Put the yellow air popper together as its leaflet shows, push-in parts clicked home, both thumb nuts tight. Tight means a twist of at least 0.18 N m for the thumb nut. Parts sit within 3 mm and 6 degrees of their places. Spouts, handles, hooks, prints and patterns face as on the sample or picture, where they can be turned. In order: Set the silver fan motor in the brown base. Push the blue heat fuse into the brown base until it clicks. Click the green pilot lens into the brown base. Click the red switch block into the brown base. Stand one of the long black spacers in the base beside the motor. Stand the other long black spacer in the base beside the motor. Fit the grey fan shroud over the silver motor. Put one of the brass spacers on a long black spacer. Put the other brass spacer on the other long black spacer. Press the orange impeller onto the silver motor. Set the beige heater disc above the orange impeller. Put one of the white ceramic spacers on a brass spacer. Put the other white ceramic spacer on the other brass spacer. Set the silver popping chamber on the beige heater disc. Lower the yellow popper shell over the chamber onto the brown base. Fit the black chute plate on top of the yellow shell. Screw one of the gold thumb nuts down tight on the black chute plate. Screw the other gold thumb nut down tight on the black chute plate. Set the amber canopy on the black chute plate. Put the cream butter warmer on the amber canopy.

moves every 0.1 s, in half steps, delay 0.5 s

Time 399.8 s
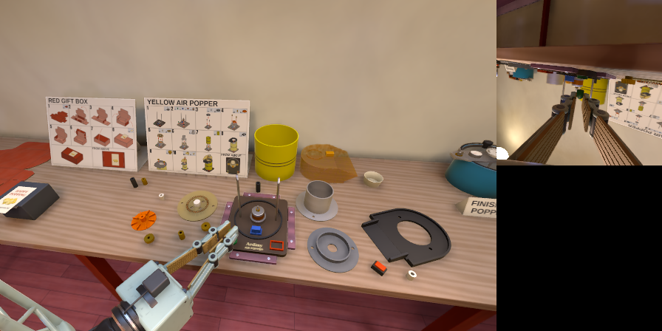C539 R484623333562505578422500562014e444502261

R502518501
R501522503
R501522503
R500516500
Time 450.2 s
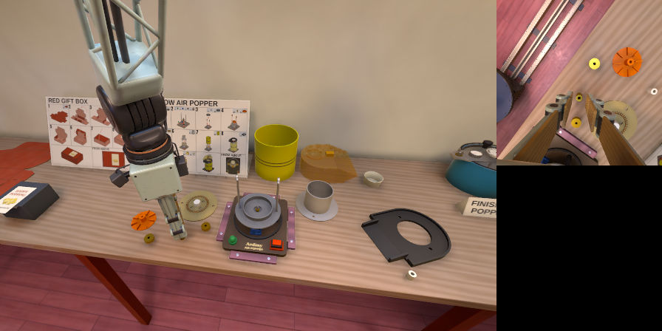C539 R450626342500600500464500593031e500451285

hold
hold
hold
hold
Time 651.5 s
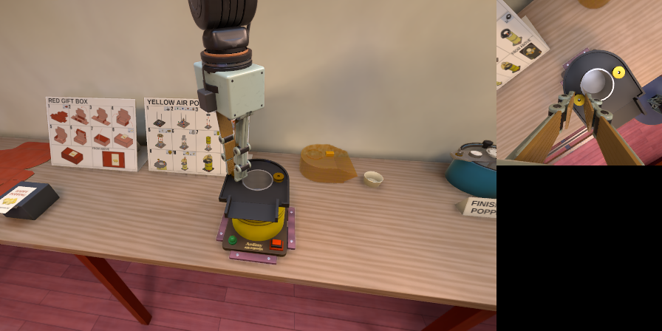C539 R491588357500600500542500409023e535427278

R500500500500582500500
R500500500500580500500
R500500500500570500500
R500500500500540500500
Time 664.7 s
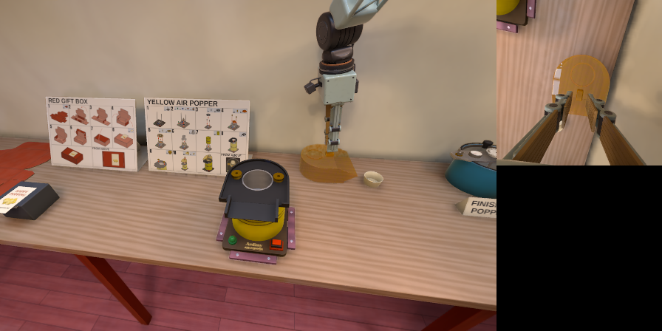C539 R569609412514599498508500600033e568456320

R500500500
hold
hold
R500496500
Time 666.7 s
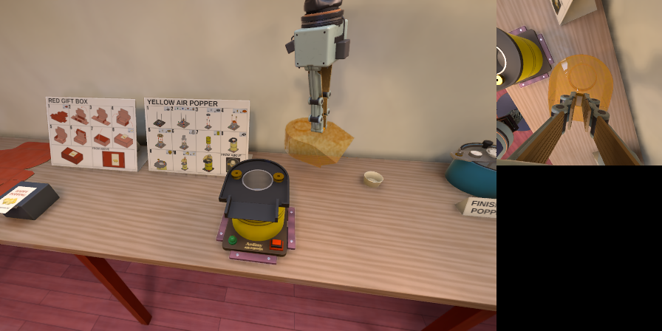C539 R545576390511599493567498574015e558432294

R421446423496550503500
R421452423496550503500
R420482425496550503500
R428514432496546503500
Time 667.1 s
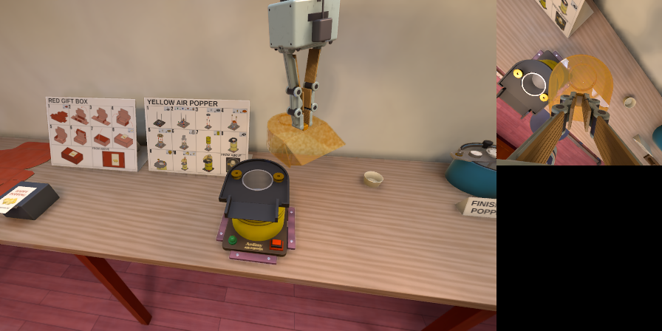C539 R526562372507599489591498540015e553424281

R449548455496534503500
R477564479496522503500
R494556494
R501536498498504504500
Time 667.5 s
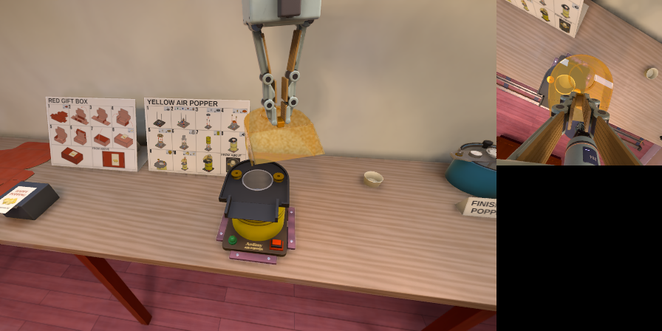C539 R512553358503599488600499509015e550418268

R500514500
R500504500
hold
hold
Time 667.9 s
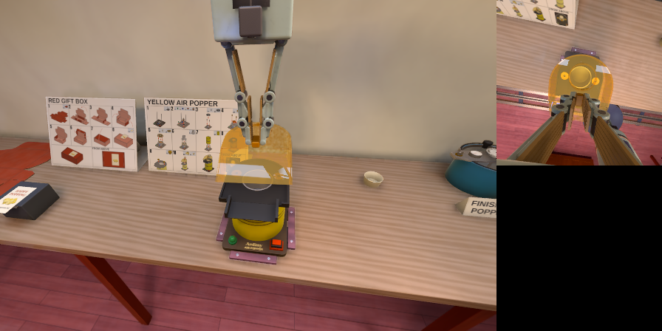C539 R503563349499599486599499487015e546419270

R500510500
R499522502
R499528502
R500524500
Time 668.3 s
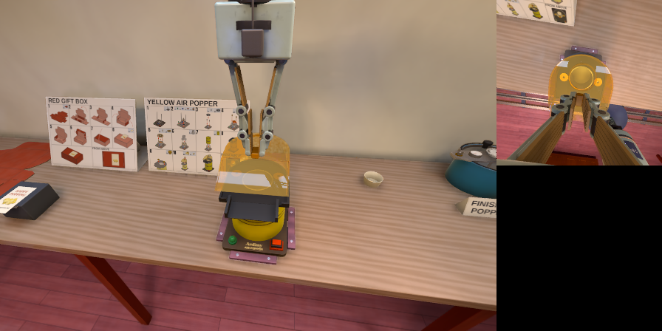C539 R503566349498599486599500486015e546419270

R502518501
R500512500
R500506500
hold
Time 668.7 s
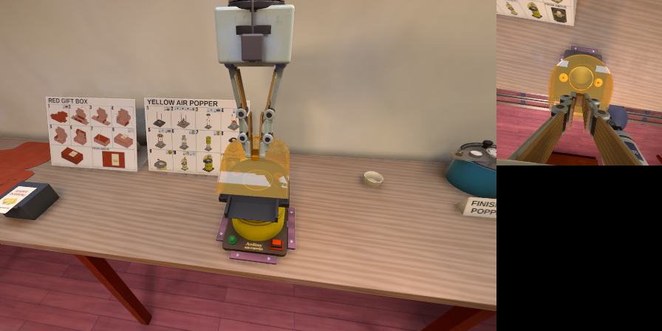C539 R503569349498599486599500486015e545421272

R499502502500500500500
hold
R500500500
hold
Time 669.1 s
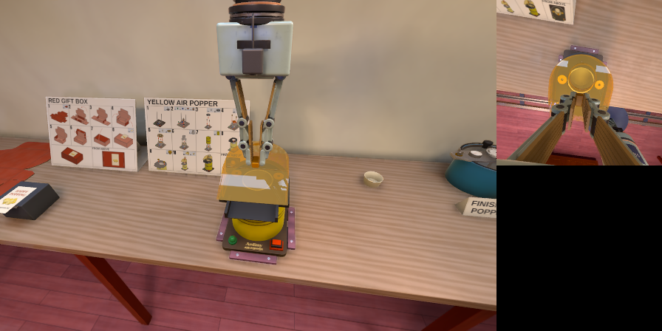C539 R503573349498599486599500486015e545421273

hold
hold
R500500500500500500510
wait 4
R501488503
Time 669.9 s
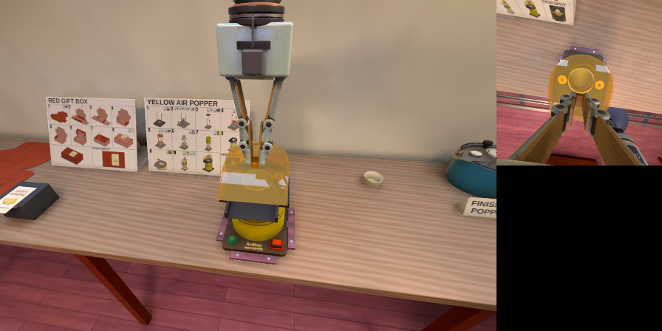C539 R503573349498599486599500486015e545421273

R502472505
R505452530
R512442559500500500540
R539462575500500500540
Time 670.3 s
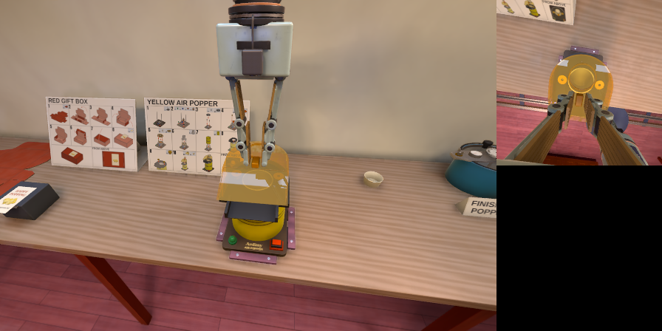C539 R503573349498599486599500486025e545421273

R571494575503500499540
R594524562504500500540
R602538546505500498534
R607546537505500498500
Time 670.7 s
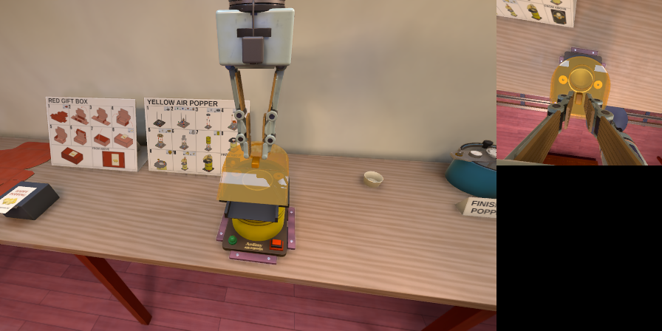C539 R504564356498599487599500486025e547421273

R606552534506500497500
R608552531506500497500
R607550530506500497500
R609552529506500497500
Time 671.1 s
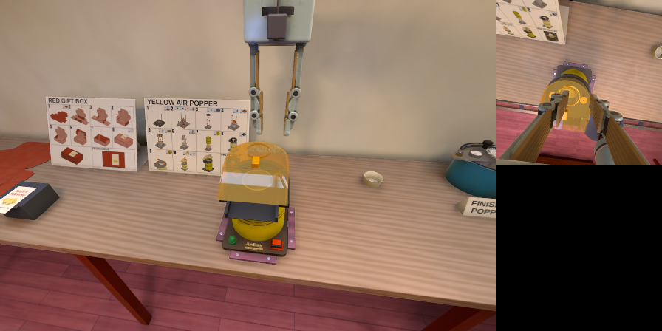C539 R519565368498599488599501486064e554424281

R607554530506500497500
R607552530506500497500
R607552530506500497500
R607552530507500495500
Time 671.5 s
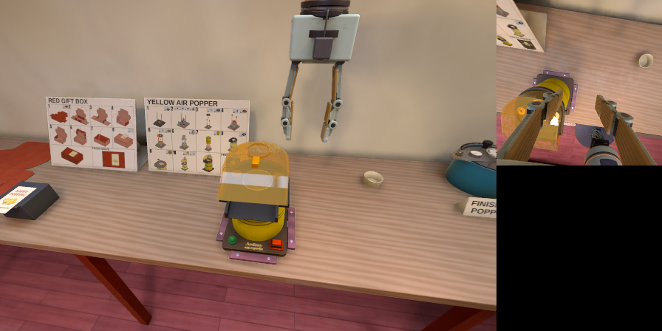C539 R541575375498600490599501486076e564427287

R607552530
R605552529506500497500
R605558529506502497500
R599564526506502497500
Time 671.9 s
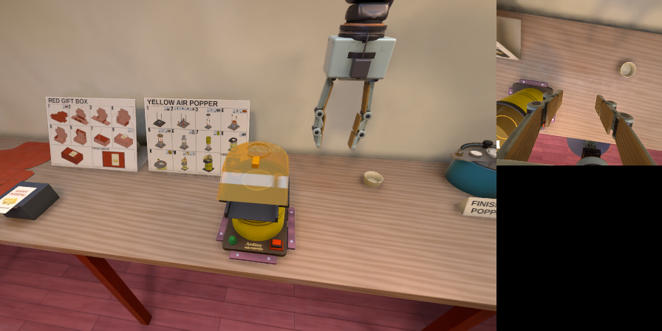C539 R564586381497600493599502486076e575431295

R589574525506500497500
R567576520
R541574513505500496500
R518558505
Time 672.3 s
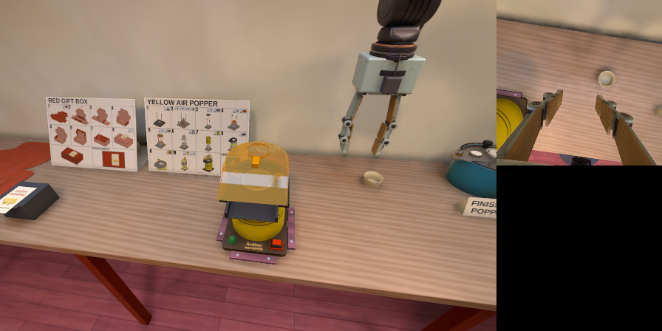C539 R589599389498600497599502485076e586437302

R506538501
R500518500
hold
hold
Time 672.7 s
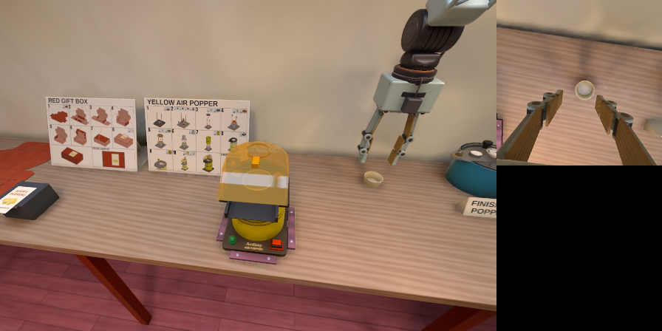C539 R603613393498600498599502485076e595447311

hold
R501512498
R501524498
R500536500
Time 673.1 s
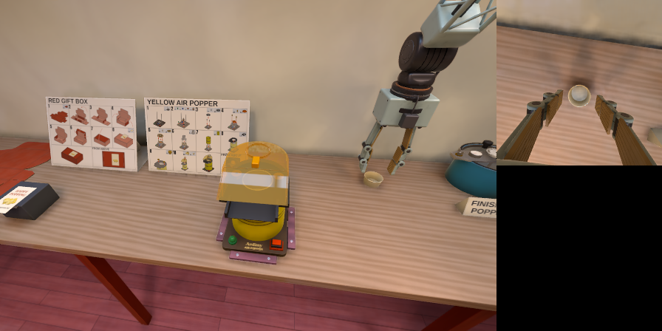C539 R604620393499600500599500485076e595449313

R500536500
R500528500
R500518500500500500460
R500508500501500498460
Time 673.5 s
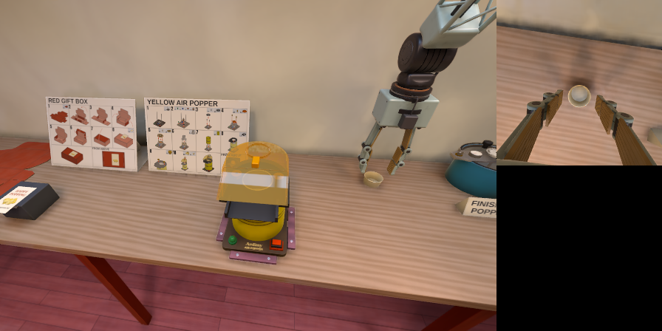C539 R604621393500600500599500485076e595450314

R500504500501500498460
R500500500500500500460
R500500500500500500460
R500500500500500500490
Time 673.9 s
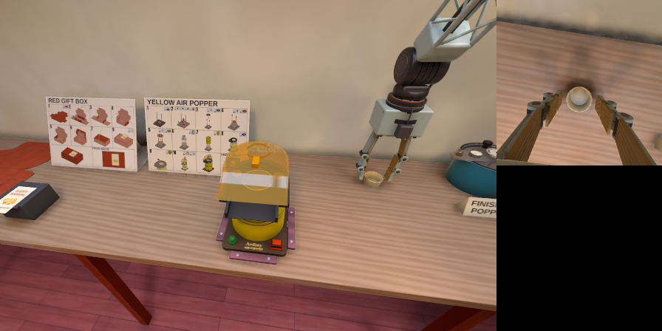C539 R604628393500600499599500485076e596453317

R500500500500500500490
R502500501500500500490
R500498500
R498484499
